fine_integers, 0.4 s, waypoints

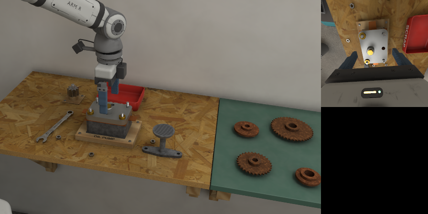R 482 -209 116, 0 0 -100, 99 17 0, 101. Camera -359 -632 685, 81 26 -53, 34 -94 6
48249,-20884,11563,-20206,-24013,20,10096

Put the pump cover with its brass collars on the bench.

48225,-20905,7959,-20216,-23995,20,10096
